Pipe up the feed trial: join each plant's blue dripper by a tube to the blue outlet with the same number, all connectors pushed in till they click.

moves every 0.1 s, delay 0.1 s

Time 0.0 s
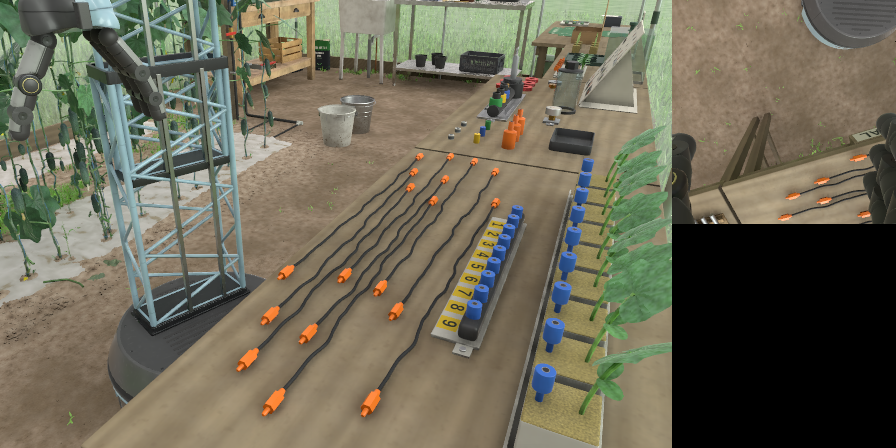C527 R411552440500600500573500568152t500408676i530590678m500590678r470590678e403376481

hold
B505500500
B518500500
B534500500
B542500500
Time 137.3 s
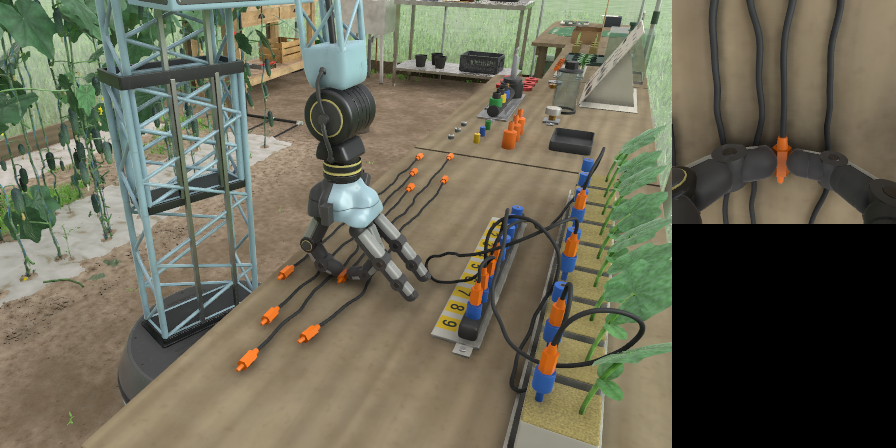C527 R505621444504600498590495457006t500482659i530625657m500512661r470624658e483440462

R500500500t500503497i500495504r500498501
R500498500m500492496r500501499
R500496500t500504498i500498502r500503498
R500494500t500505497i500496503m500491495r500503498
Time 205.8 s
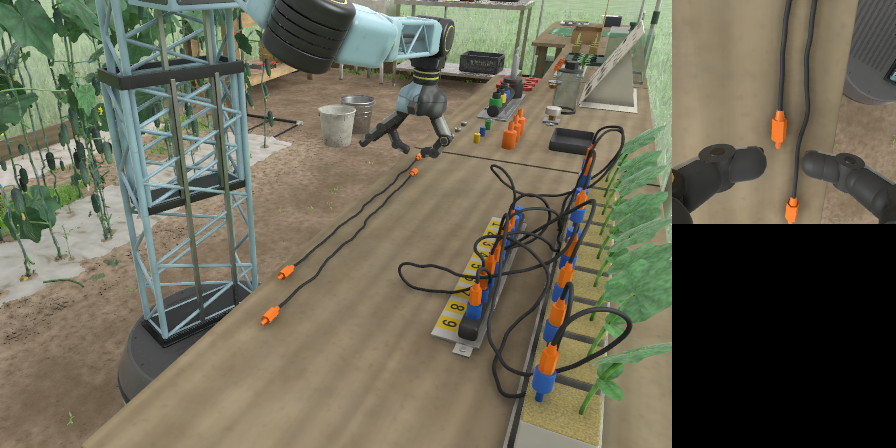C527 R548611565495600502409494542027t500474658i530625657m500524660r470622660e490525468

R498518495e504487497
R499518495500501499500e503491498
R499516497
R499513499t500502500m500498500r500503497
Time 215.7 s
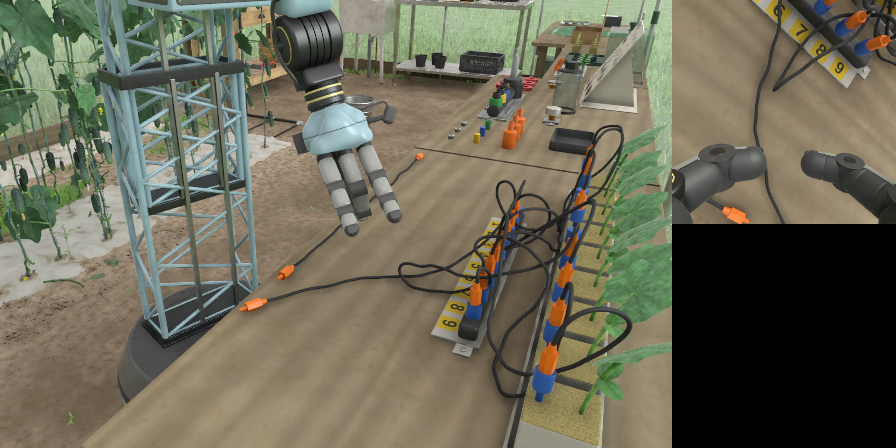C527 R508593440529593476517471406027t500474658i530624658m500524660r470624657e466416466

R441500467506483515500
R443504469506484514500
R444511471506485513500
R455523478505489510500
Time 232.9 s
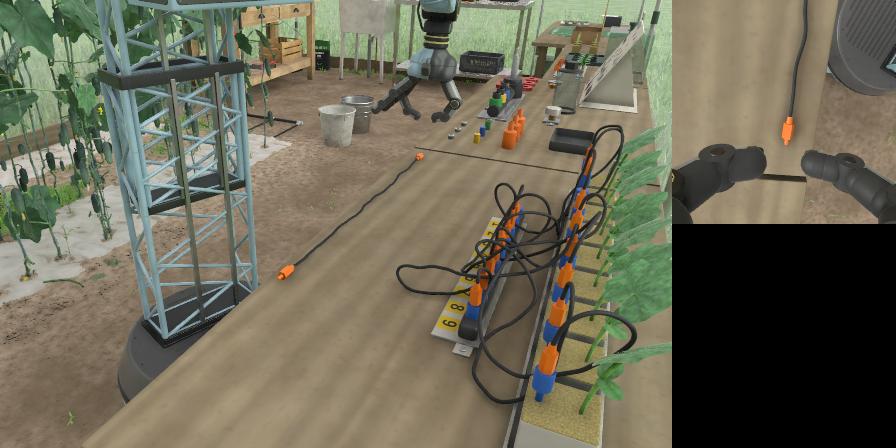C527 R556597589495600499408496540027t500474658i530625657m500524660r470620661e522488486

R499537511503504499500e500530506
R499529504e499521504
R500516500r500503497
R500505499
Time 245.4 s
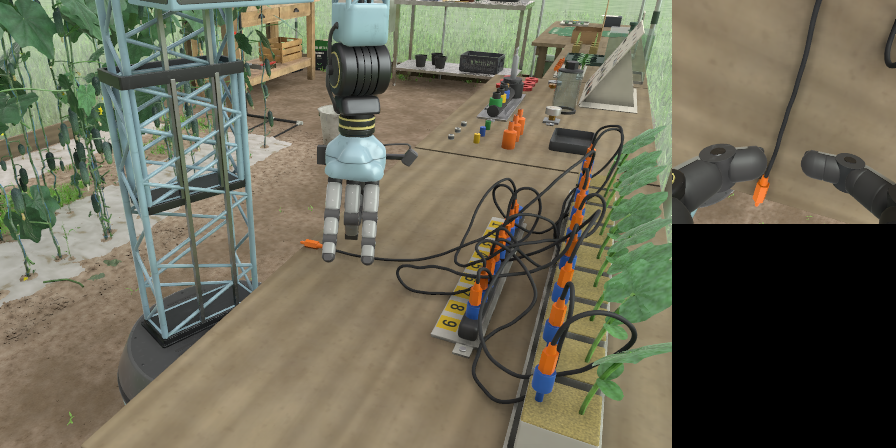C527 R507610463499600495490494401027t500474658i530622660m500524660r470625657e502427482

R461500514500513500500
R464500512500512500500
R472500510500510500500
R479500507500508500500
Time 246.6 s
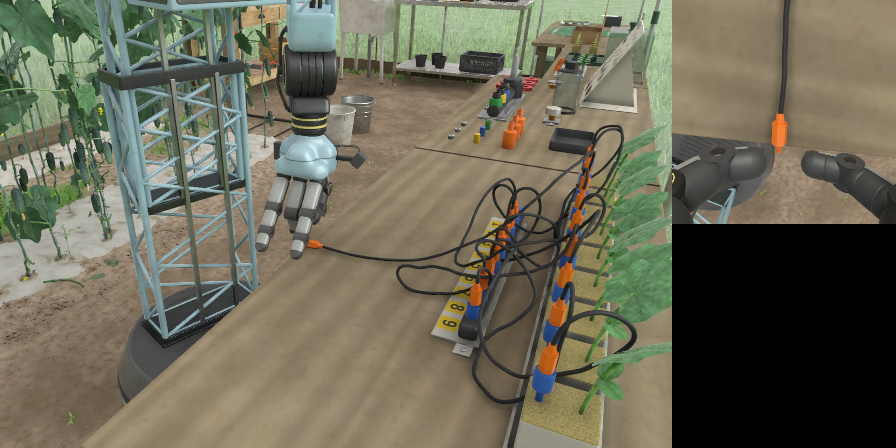C527 R488613470498600495467494406027t500474658i530622660m500524660r470625657e489428471

R504516499
R502515499
R501512500
R501509500t500501500i500503497m500499500
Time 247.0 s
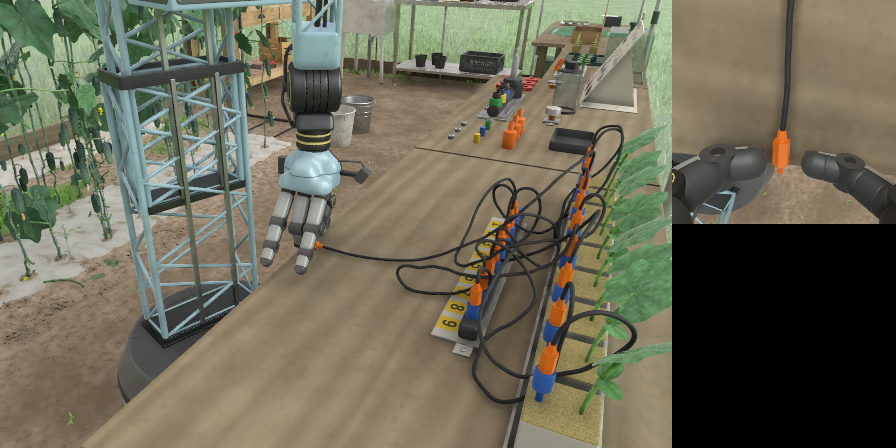C527 R490619469498600495467495406027t500474658i530622660m500524660r470625657e491434469

R500506500t500504500m500496500
R500504500
R500502500t500504500m500496500
R500501500t500503500m500496500
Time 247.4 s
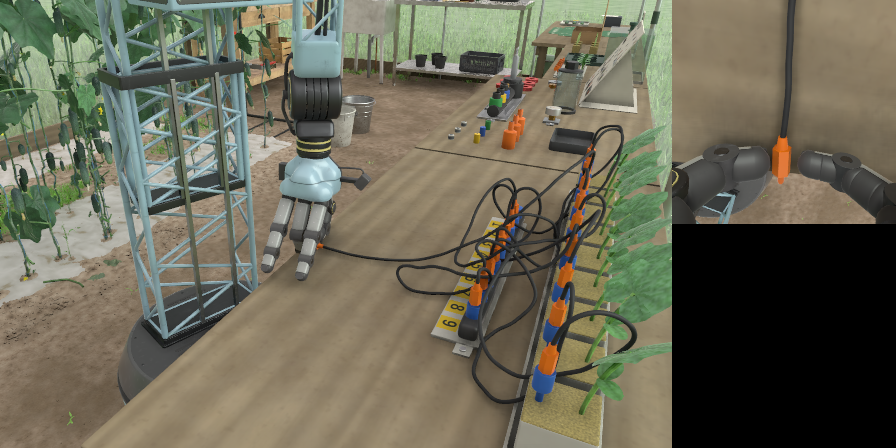C527 R490622469498600495467495406020t500477658i530621660m500521660r470625657e491437468

Rt500503500m500496500
Rt500503500m500496501
Rt500504500m500496501
Rt500504500m500495500
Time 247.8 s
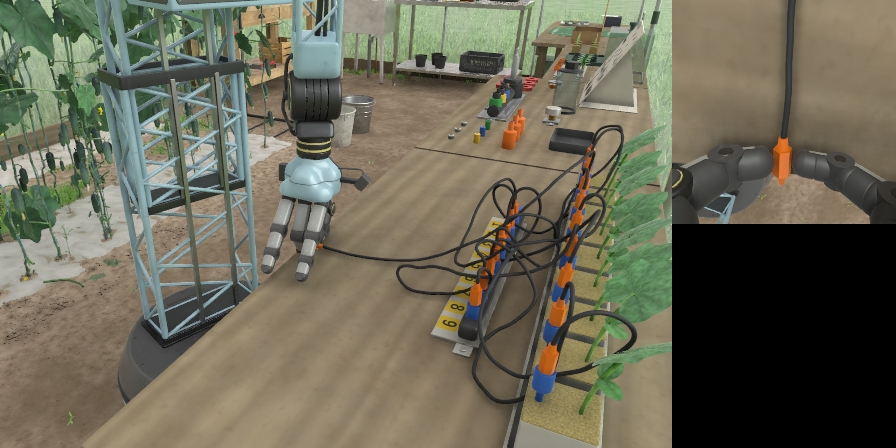C527 R490622469498600495467495406013t500480658i530621660m500516660r470625657e491438467

Rt500504500m500495500
Rt500502498i500503497m500494497r500499501
Rt500510493i500500499m500483489r500496503
R500499500t500517488i500497503m500473480r500492506
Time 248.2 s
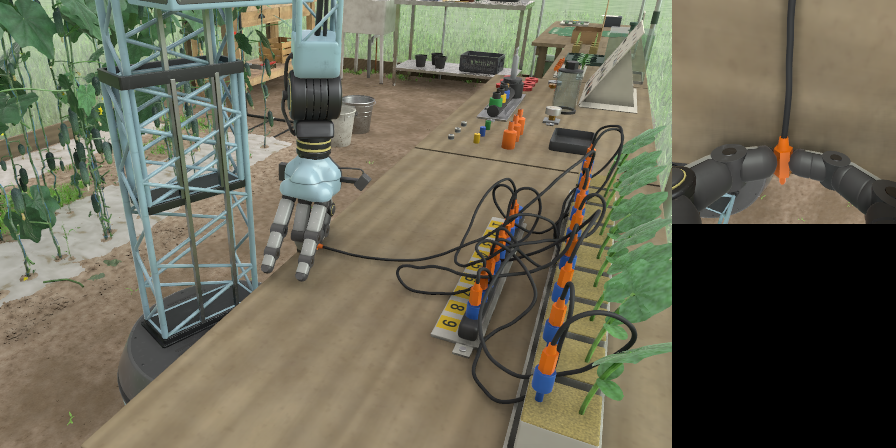C527 R490622469498600495467495406007t500482658i530620661m500513660r470624657e491437467

R500498500t500514491i500495504m500477484r500493506
R500496500t500516491i500495503m500474483r500492506
R500494500i500495504m500474482r500492506
R500489500t500517490i500493504m500473481r500492506
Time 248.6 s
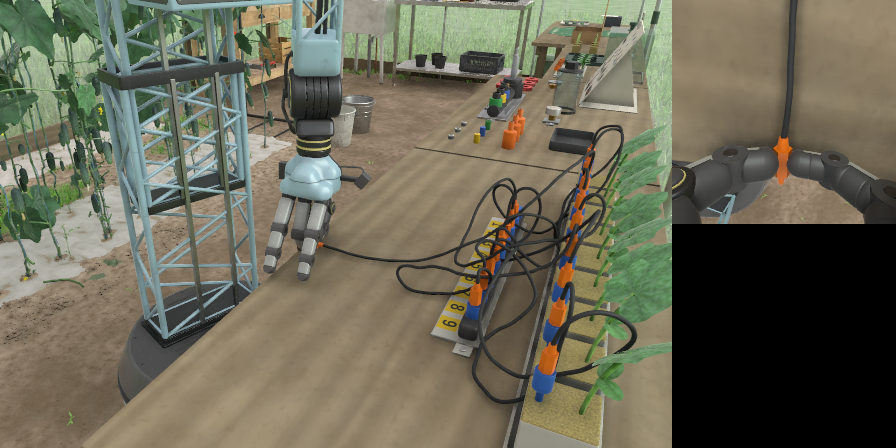C527 R490621469498600495467495406005t500483657i530613666m500512660r470615665e491437468

R500484500t500517489i500493505m500472480r500492505
R500478500i500497502r500493505
R501471500t500518489m500471479r500495503
R504460501499500500500t500518488i500504497m500471478r500496502
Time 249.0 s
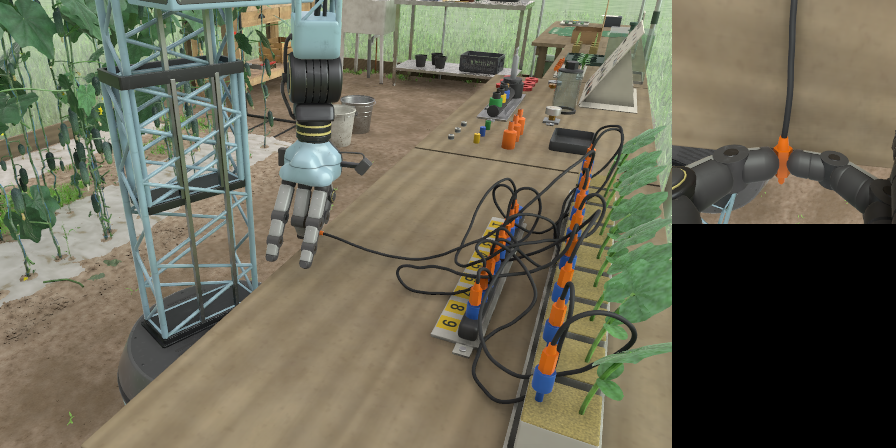C527 R490613469498600495467495406005t500484657i530605672m500512660r470606671e490430470

R510451503497501499500i500503498m500470477r500499501
R525450506494502497500r500497501
R540455509490503496500
R554470512487504494500r500500499
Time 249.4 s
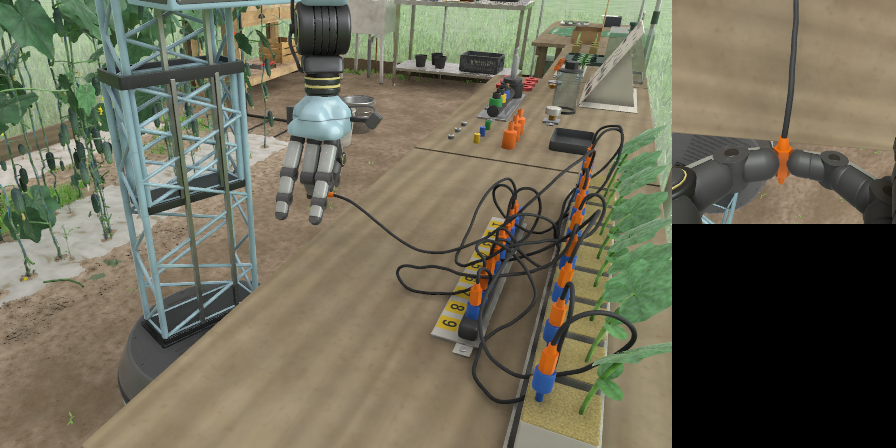C527 R497594471502599489464490407005t500484657i530606672m500512660r470602674e490412482

R563484514484505493500i500502499r500497501e538493546
R566494514483505491500r500495502e542506541
R567497515482505489500
R567499516482506487500r500496502
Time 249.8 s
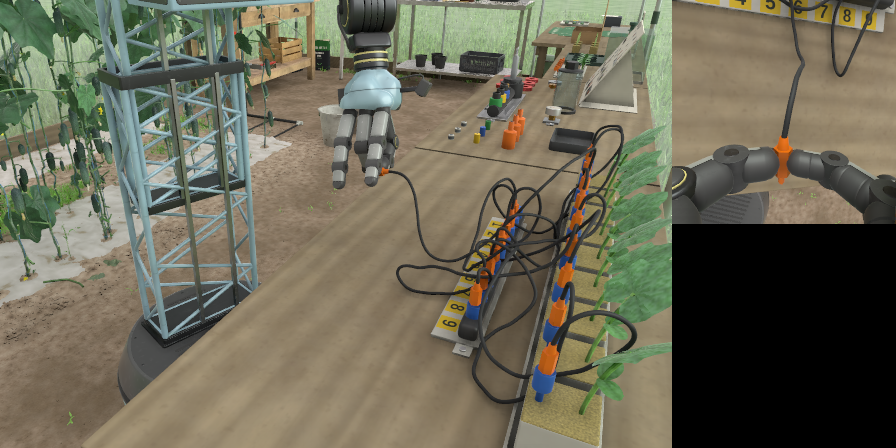C527 R523587476511594467456475414005t500484657i530607671m500512660r470598675e504407502

R566499515482506485500
R566499514481505483500
R565500514481505480500
R561501514481505477500
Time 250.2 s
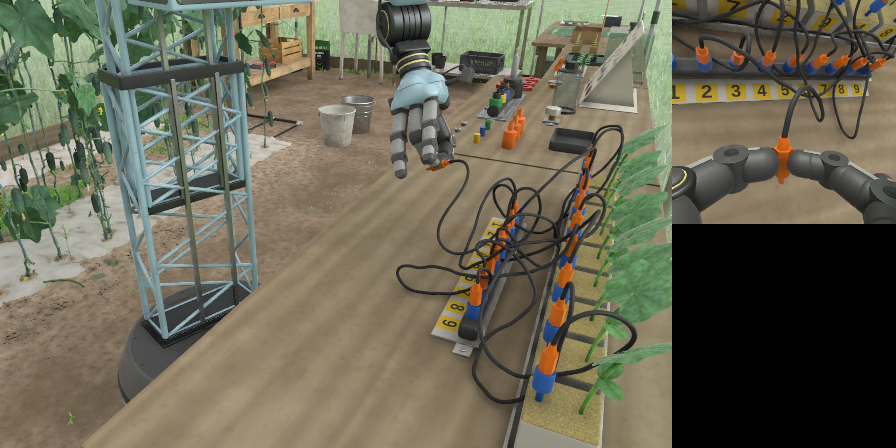C527 R550586481526578444443465426005t500484657i530608671m500512660r470595676e519415514

R556501513482505475500e537549524
R550501512483503474500
R544501510484502473500
R536502508486501472500
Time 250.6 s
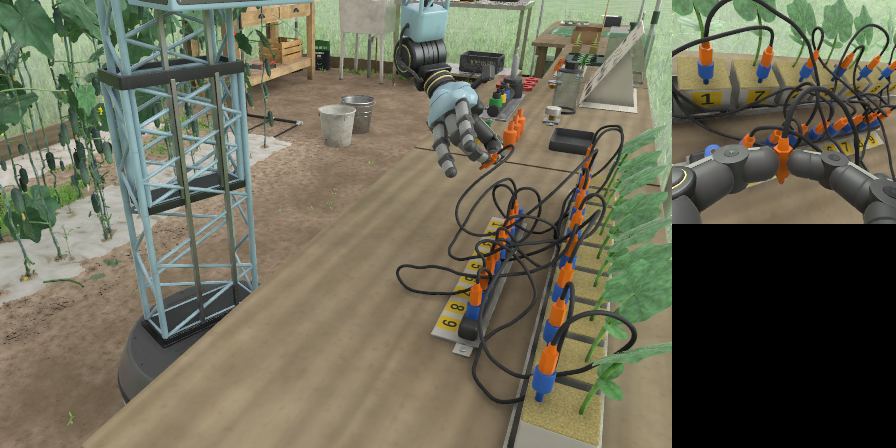C527 R574585486544551426427472438005t500484657i530608671m500512660r470595676e533433523

R531504506487500471500
R525510504487499472500e525566529
R521517504488499473500e525570544
R514526504492499481500e519563544
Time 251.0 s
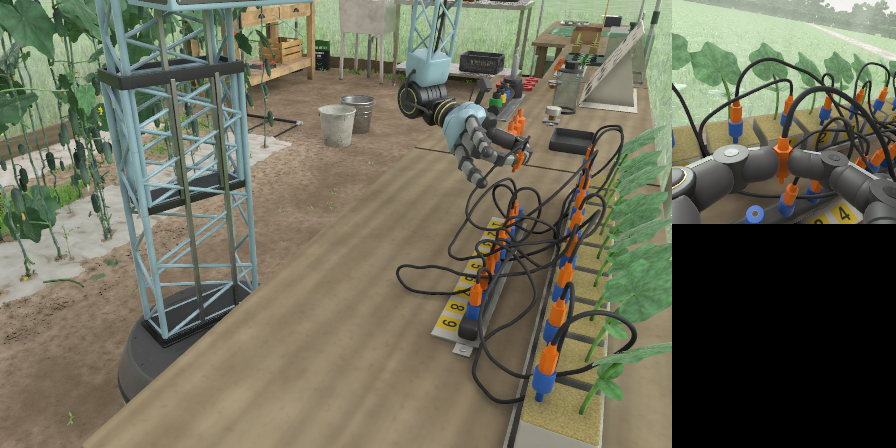C527 R586587488557518420419492441005t500484657i530608671m500512660r470595676e543456532

R507533502496499489500t500520487m500469477r500499500e510554526
R502532499
R500525499
R500514500
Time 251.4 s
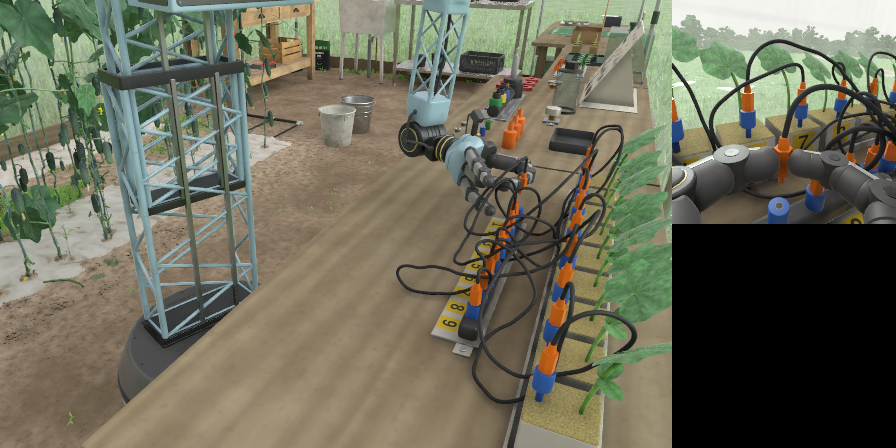C527 R590598489559505419419500441005t500484658i530608670m500513660r470594676e548478543

hold
hold
hold
hold
hold
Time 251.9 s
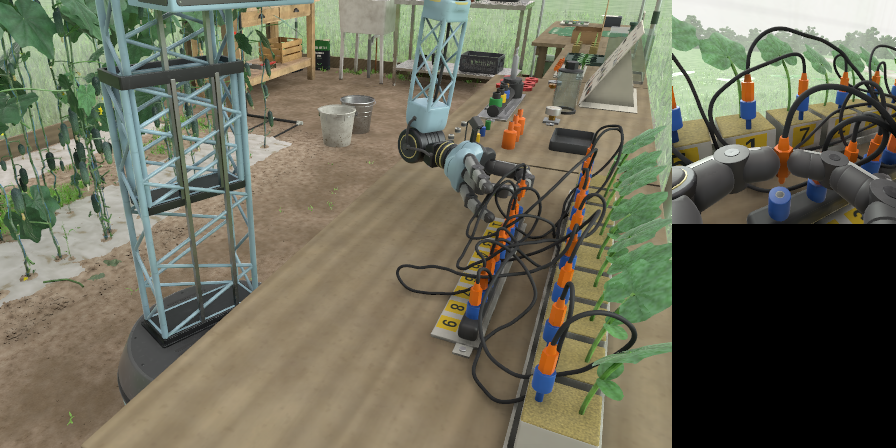C527 R589601489559505419419500441005t500484658i530608670m500513661r470594676e548482543

hold
R500502500
R500505501
R500506501
R500506500
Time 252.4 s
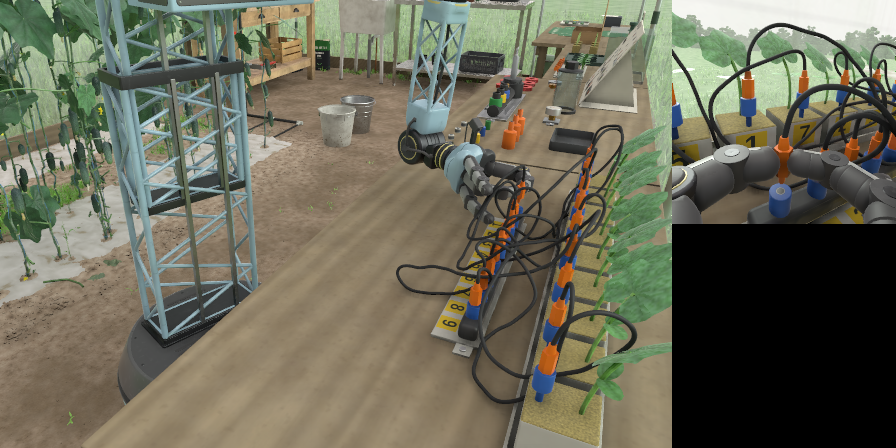C527 R589602490559505419419500441005t500484658i530608670m500513661r470594676e548483543

R500505500
R500506500
R501507500
R500509499
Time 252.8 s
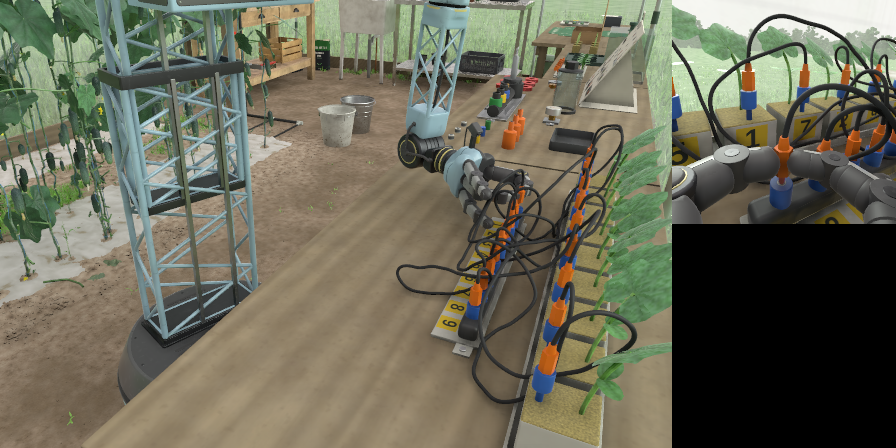C527 R590604490559505419419500441005t500484658i530608670m500513661r470594676e548485543

R499511500
R499513500500500500500
R500515500
R500516500
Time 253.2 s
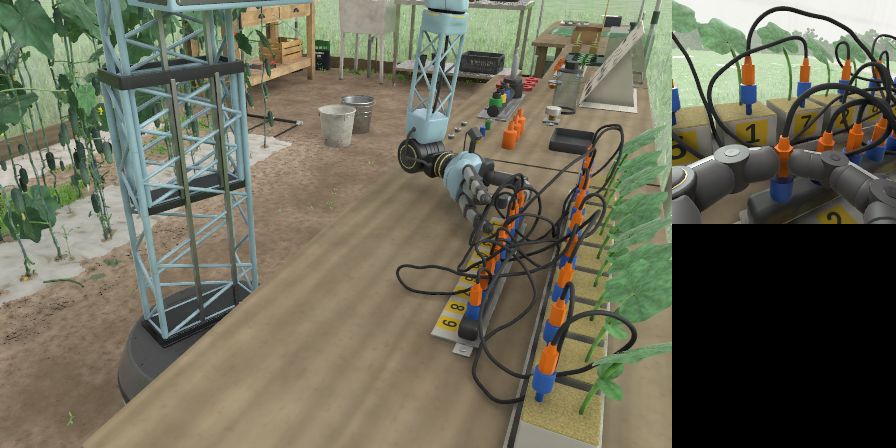C527 R590607490559504419419500441005t500484658i530608670m500513661r470594676e548488543

R499513500
hold
hold
hold
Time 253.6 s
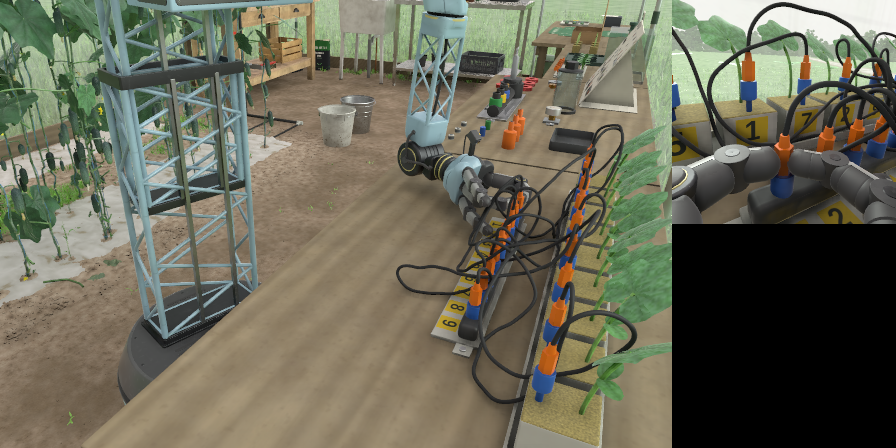C527 R590608490559504419419500441005t500485657i530608670m500513661r470594676e548490543

R500506500t500519488m500468477
R500501500t500513492i500504497m500477484r500508496
R500500500t500500498i500511491m500495494r500520489
Rt500490502i500510492m500509499r500523486
Rt500488502i500511491m500512500r500520487
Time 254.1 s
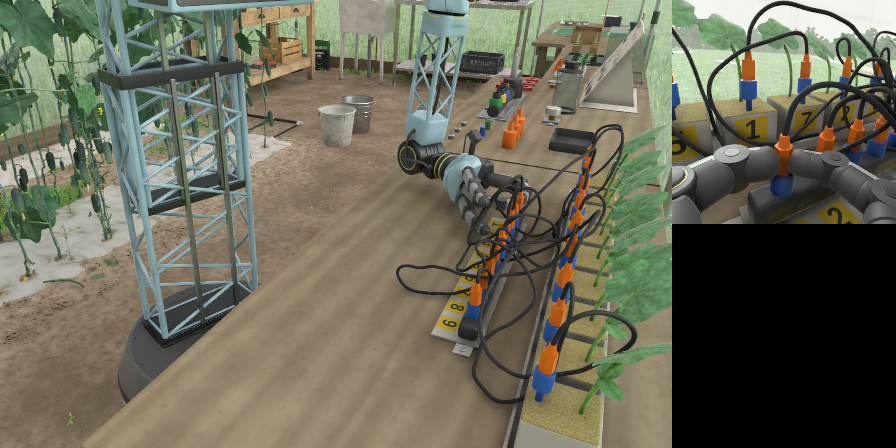C527 R590607490559505419419500441005t500484657i530612667m500513660r470603672e548489543

R499500501t500498501i500509493m500504501r500512490
R492496510t500500499m500501501r500507494
R485493521502500501500t500498499m500502500e502490510
R477491532508500505500t500493500m500507500e503471510
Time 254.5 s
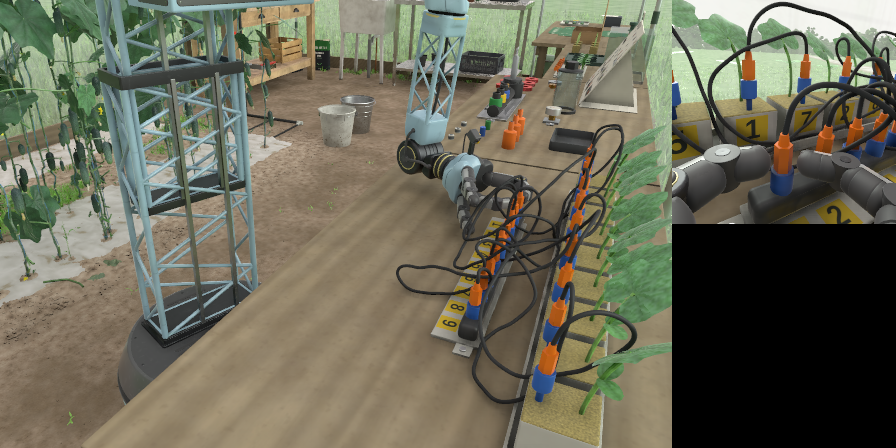C527 R589607491559505419419500441019t500478658i530624657m500520660r470623658e548488543

R473489538514500510500t500490501m500510500
R470487539518500514500t500489500m500511500
R473483536520500515500t500488504m500511504
R479480527521501515500t500488509m500511509e484432468
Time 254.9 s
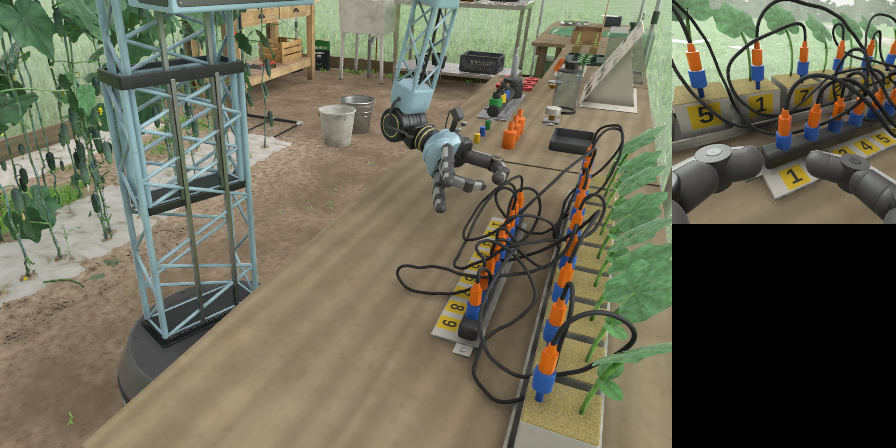C527 R578603506558525422420500441037t500469658i530625657m500530660r470624657e548472545

R487476518520501514500t500488513m500509512e476432452
R491467510517500512500t500491512m500508512
R489458508512499509500t500495508m500505508
R487450509507499505500e474433500
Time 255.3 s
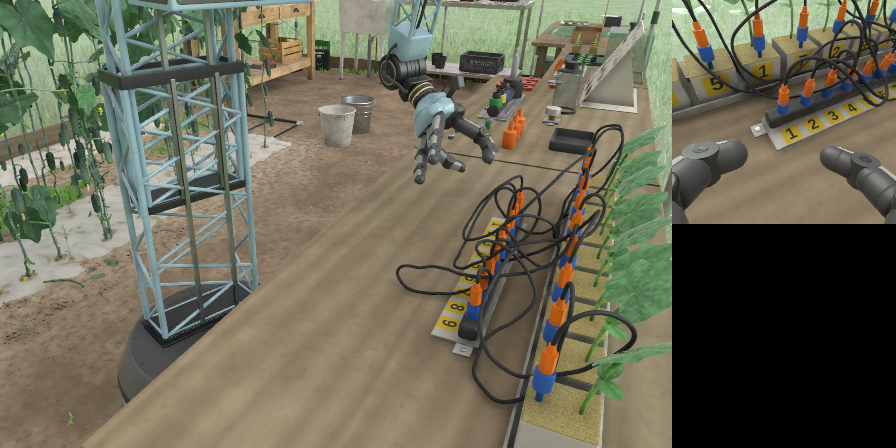C527 R571594515549555433419500441065t500455670i530625657m500543673r470624657e540445531

R487451508e477441511
R488457505501501501500e479452512
R491466504
R494475502t500500499
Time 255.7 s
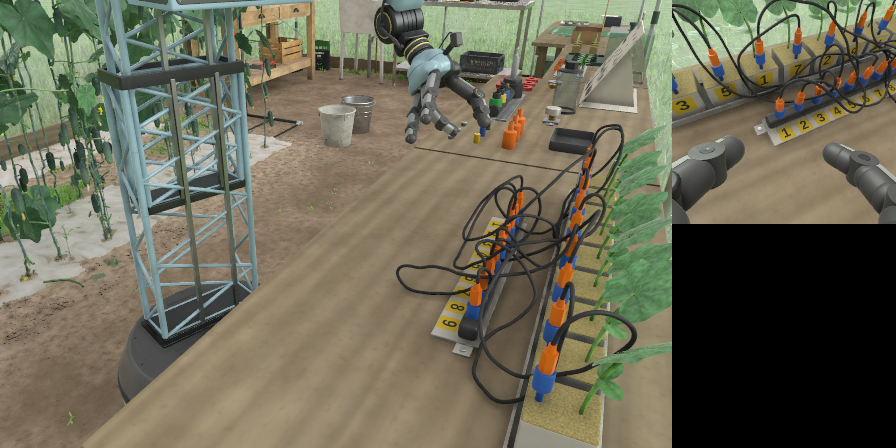C527 R566575518547561437420500440070t500452675i530625657m500546677r470624657e530421533

R497487501
R499496500500500500500t500499500
hold
hold
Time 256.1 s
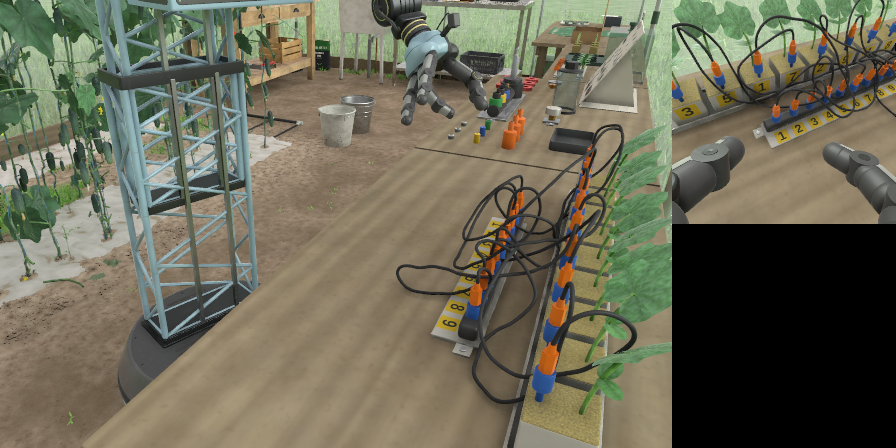C527 R564568519547562437419500441070t500452674i530625657m500546677r470624657e526414534

hold
hold
hold
hold
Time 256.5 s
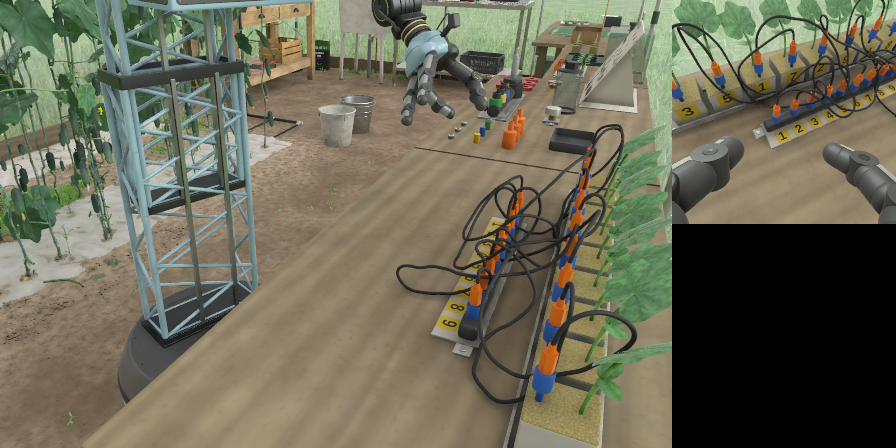C527 R564568519547562437419500441070t500452674i530625657m500546677r470624657e526414534

hold
hold
hold
hold
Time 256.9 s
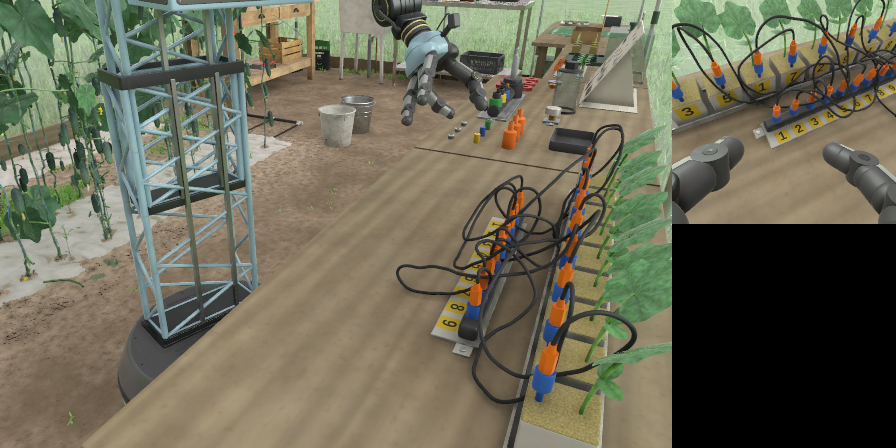C527 R564568519547562437419500441070t500452674i530625657m500546677r470624657e526414534

done
